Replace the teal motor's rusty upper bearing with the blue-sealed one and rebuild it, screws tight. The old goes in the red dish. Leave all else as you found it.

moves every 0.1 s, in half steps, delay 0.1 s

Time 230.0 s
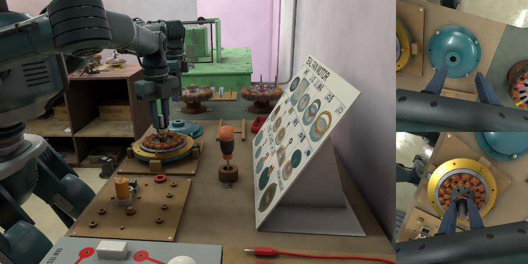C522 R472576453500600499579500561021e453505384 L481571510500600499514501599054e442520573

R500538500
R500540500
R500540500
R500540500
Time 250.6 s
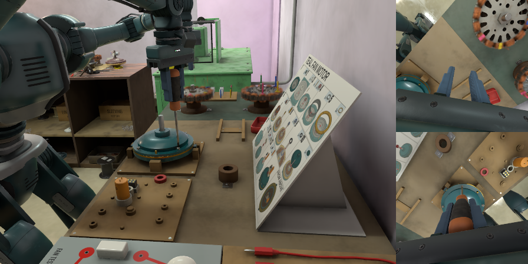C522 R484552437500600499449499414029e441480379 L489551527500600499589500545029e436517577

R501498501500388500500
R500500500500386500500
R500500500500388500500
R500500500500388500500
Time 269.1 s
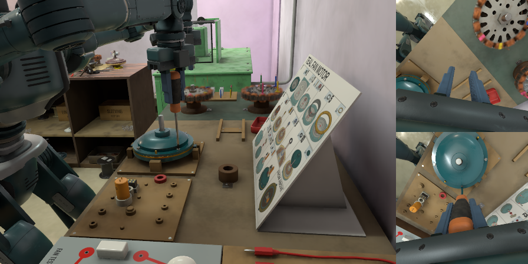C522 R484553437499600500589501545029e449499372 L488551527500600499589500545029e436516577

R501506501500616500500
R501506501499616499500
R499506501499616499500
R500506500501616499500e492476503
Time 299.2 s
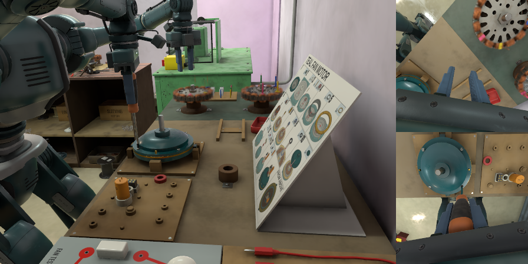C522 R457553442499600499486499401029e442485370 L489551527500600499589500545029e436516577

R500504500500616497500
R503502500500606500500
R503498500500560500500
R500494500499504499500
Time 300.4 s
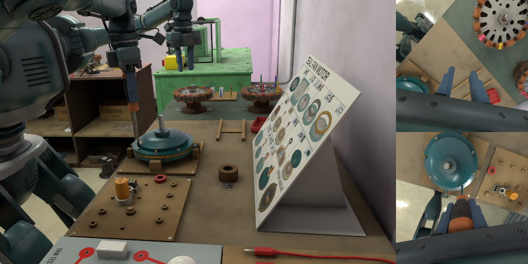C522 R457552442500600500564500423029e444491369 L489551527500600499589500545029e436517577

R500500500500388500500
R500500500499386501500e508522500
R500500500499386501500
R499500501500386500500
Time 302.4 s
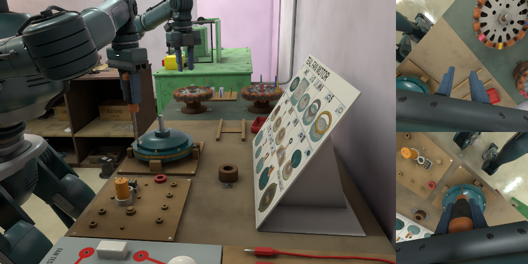C522 R457553442500600499430501572029e450511369 L488551527500600499589500545029e436517577

R500504500499594499500
R501504499500614500500
R501504499500616500500e494480494
R500504500500616500500
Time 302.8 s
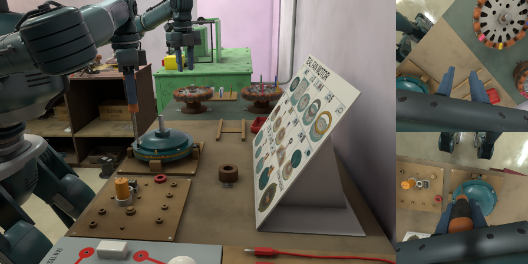C522 R457553442499600499507501600029e449508369 L489551527500600499589500545029e436517577

R500504500500616500500
R500504500500616500500
R500504500500616500500
R500504500500618500500e493476496
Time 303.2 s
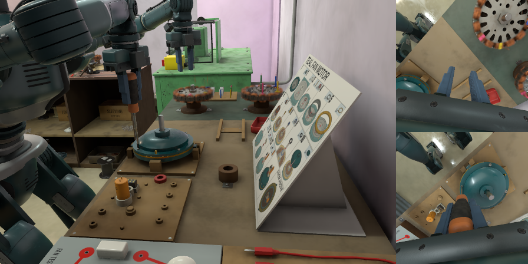C522 R457553442499600499579501561029e448504368 L489551527500600499589500545029e436517577

R500504500500618500500
R500504500500616500500
R500504500500616500500
R500506500500616500500e492474500
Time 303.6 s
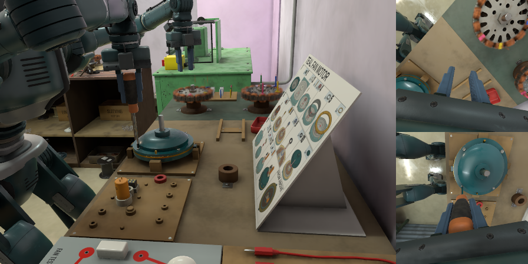C522 R457553442499600499600501492029e447499368 L489551527500600499589500545029e436517577

R500506500500614500500
R500506500500614500500
R500506500500616500500
R500506500499616499500
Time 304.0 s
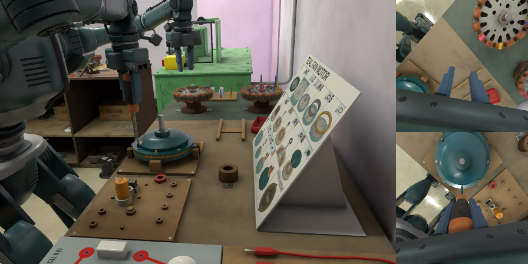C522 R457553442499600499552500415029e445494368 L488551527500600499589500545029e436517577

R501506501499614499500e489468509
R501506501501614499500
R500506500501616499500
R500504500500616497500
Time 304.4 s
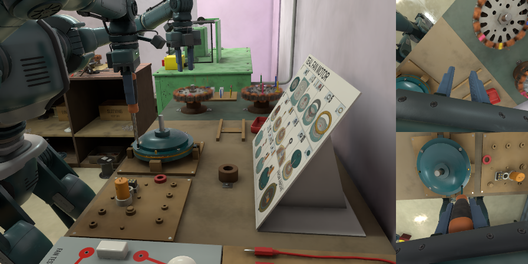C522 R457553442500600499482499402029e442487370 L488551527500600499589500545029e436517577

R503502500499606499500
R503498500500560500500
R501494499500504500500
R500492500500446497500e501506496
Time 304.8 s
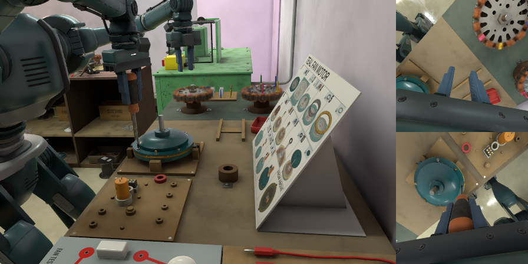C522 R457553442500600499442499418029e441484371 L489551527500600499589500545029e436517577

R500496500501406499500e508518494
R500500500500390500500
R500500500500388500500
R500500500500388500500
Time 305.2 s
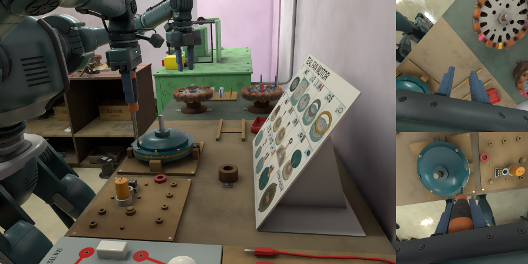C522 R457553442500600500523500403029e443489369 L489551527500600499589500545029e436516577

R500500500500386500500
R500500500500386500500
R500500500500386500500
R500500500500388500500
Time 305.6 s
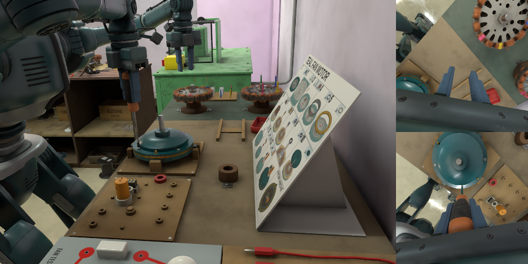C522 R457553442500600500588500453029e446496368 L489551527500600499589500545029e436516577

R500500500500388500500e507520501
R500500500500386500500
R500500500500386500500
R500500500500388500500
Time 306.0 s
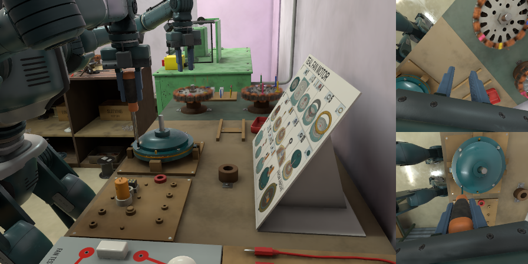C522 R457553442500600500597501524029e447501368 L489551527500600499589500545029e436516577

R500500500500388500500
R500500500500386500500
R500500500499386499500
R500500500499386499500e504512504
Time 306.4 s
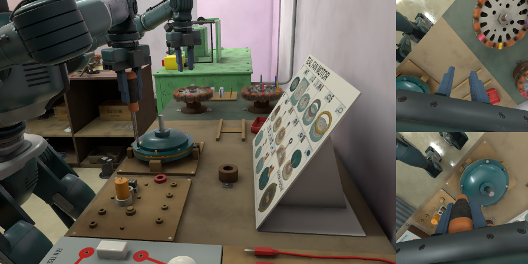C522 R457553442500600499548501588029e449506368 L489551527500600499589500545029e436516577

R500500500500386500500
R500498500500386500500
R500500500500386500500
R500500500500386500500
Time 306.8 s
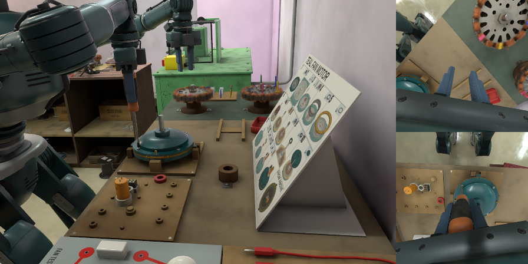C522 R457553442500600499467501594029e450510369 L489551527500600499589500545029e436516577

R500500500499392501500
R500506500500424500500
R500510500499458499500
R500508500500484500500
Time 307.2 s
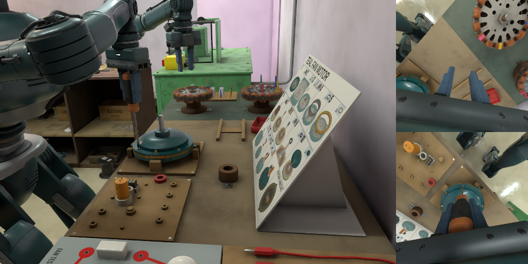C522 R457553442500600499421500561029e450513369 L489551527500600499589500545029e436516577

hold
R501504499500500500500
hold
hold
R500504500499544499500
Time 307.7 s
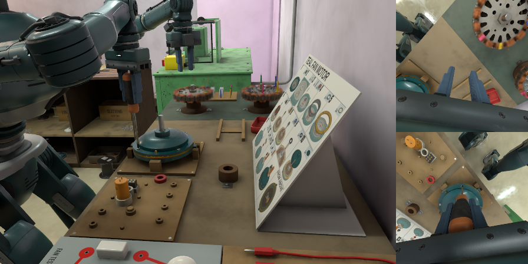C522 R457553442500600499419500559029e450514369 L488551527500600499589500545029e436516577

R500504500499588499500e497484497
R500504500499606499500
R500504500500608500500
R501504499500608500500
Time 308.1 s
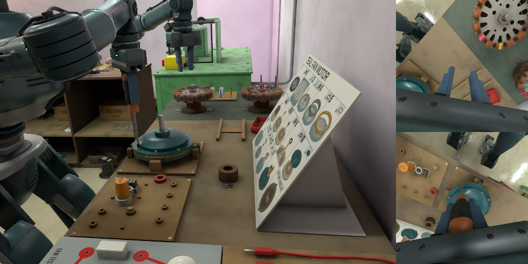C522 R457554442500600499475501597029e450510369 L488551527500600499589500545029e436517577

R501504499500608500500e494480494
R500504500500610500500
R500504500500610500500
R500504500500610500500
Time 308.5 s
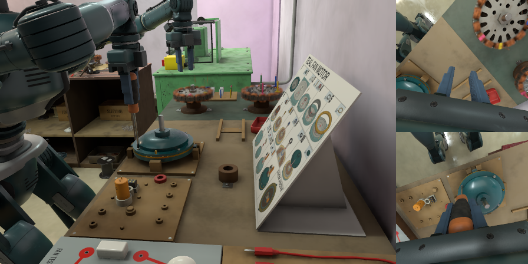C522 R457554442499600499542501591029e449506368 L488551527500600499589500545029e436517577

R500504500500610500500
R500504500500608500500
R500504500500608500500e493476499
R500504500500608500500
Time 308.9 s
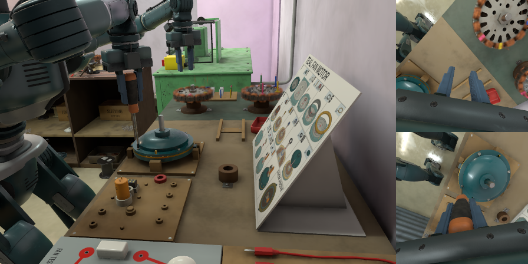C522 R457554442499600499594501535029e448502368 L489551527500600499589500545029e436517577

R500504500500608500500
R500506500500610500500
R500506500500610500500
R500506500501608499500
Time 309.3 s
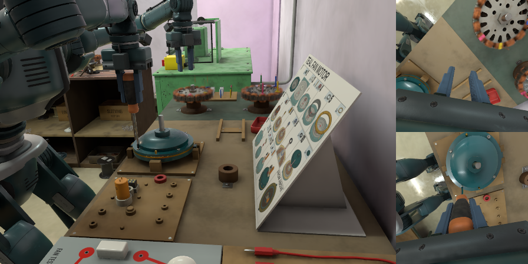C522 R457554442499600499586500450029e446498368 L488551527500600499589500545029e436517577

R500506500501608499500e490472502
R501506501500610500500
R501506501500610500500
R501506501500610500500
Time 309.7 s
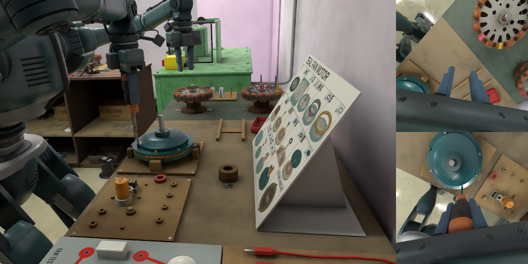C522 R457554442500600499536499407029e445493369 L488551527500600499589500545029e436517577

R500506500501610499500
R500506500501612499500
R503506500500612500500e486468509
R503506500500614500500
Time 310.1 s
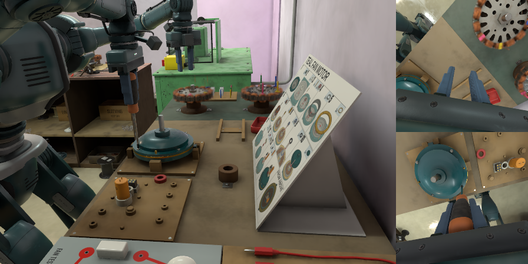C522 R456554442500600499461499408029e442487370 L488551527500600499589500545029e436517577

R500506500499608499500
R500506500500586497500
R501506499501560499500
R503506500500548500500
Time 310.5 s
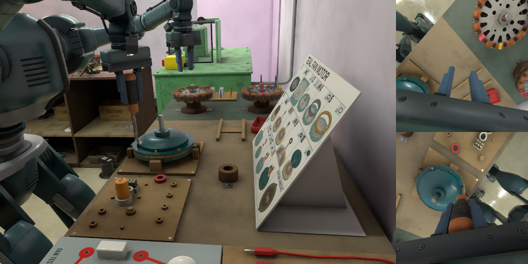C522 R456553442500600499414500449029e440482371 L488551528500600499589500545029e436517577

R503506500500544500500
R501506499500544500500
R501506499501542499500
R501506499500532500500
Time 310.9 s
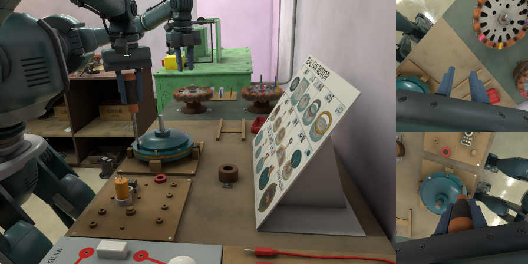C522 R457553442500600499403500475029e439480372 L488551527500600499589500545029e436517577

hold
hold
hold
R501504499500496500500
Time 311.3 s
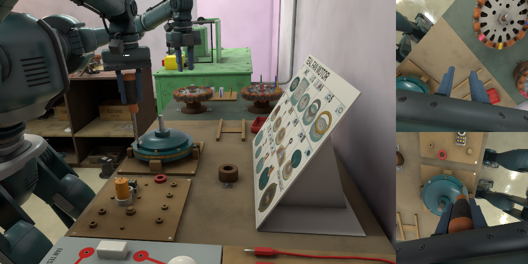C522 R457553442500600499402500479029e439480373 L488551527500600499589500545029e436517577

R501502499500482500500
R501502499500484500500
hold
hold
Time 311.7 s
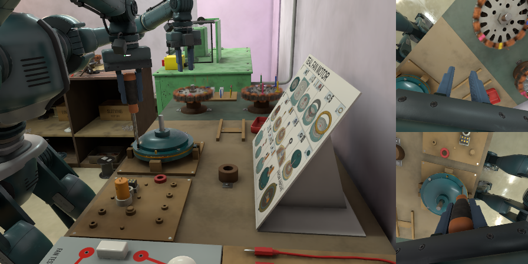C522 R457553442500600499405499470029e439481372 L489551527500600499589500545029e436517577

R501478501
R502458510499498499500
R506460547499484499500
R511480585500470500500
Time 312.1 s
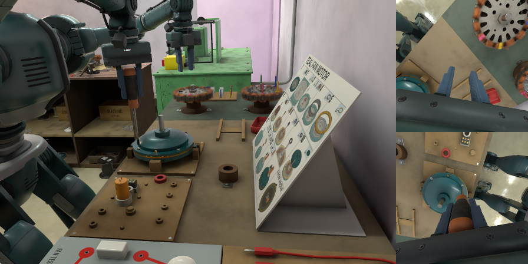C522 R457548443500600499405500468029e439479376 L489551527500600499589500545029e436517577

R514494604501464501500
R514502601501464501500
R509510578501464499500
R506518549501458499500
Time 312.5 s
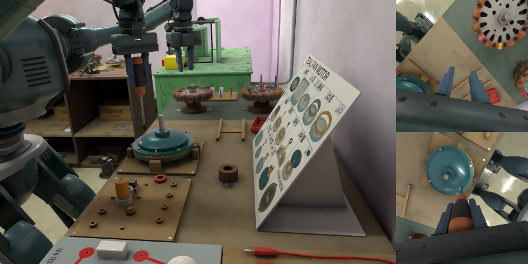C522 R460547466500600498419499442029e445482394 L489551528500600499589500545029e436517577

R505512521503434500500
R503504506501410501500
R500500500500398500500
R500500500500394500500
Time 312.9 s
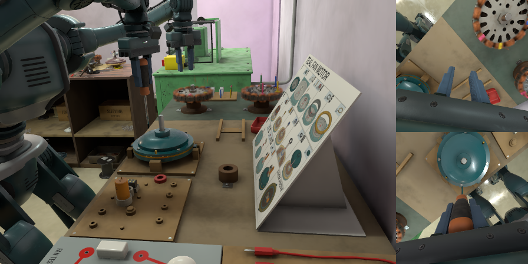C522 R461549468500600499457499410029e448488396 L489551527500600499589500545029e436517577

R500500500500394500500
R501500499500394500500
R499500499500394500500
R500500500501394501500
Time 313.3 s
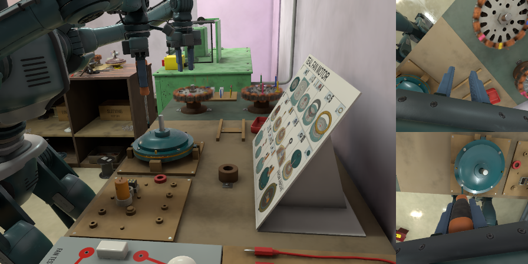C522 R461549468500600499543499410029e451494395 L489551527500600499589500545029e436517577

R500500500501394501500
R501500499500394500500
R500498500501394499500
R500500500500394500500
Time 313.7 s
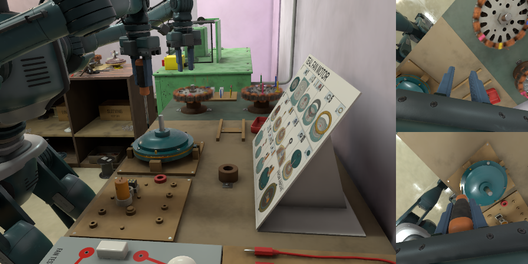C522 R461549468500600499594500466029e453499395 L489551527500600499589500545029e436517577

R500500500500394500500
R500500500500394500500
R499498501500394500500
R500500500500394500500
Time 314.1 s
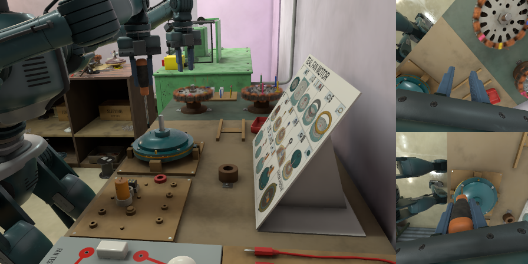C522 R461549468500600499594500534029e454503395 L489551527500600499589500545029e436517577

R500500500501394501500
R499500499500394500500
R500500500500394500500
R500500500500394500500
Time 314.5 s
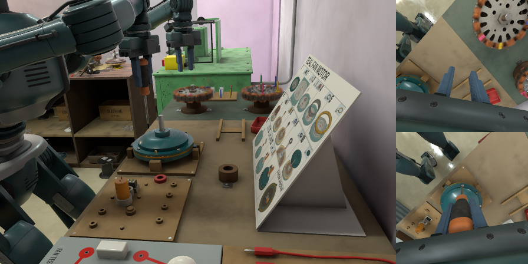C522 R461549468500600499543501590029e455507396 L489551527500600499589500545029e436517577

R500500500500394500500
R500500500500392500500e497486500
R500500500500392500500
R500498500500394500500
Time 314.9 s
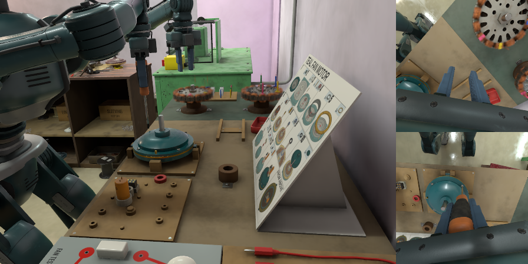C522 R461549468500600499466501594029e455506396 L489551527500600499589500545029e436517577

R500500500500394500500
R500500500500400500500
R500500500500438500500
R500500500500476500500
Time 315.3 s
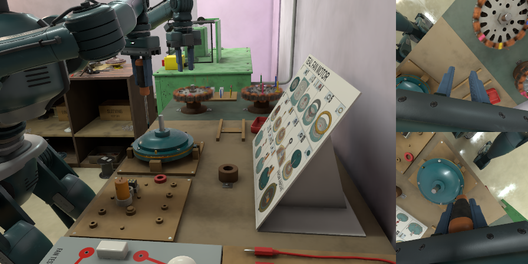C522 R461549468500600498411501546029e455509396 L489551527500600499589500545029e436517577

hold
hold
R501516501500508500500
R503528500501518499500
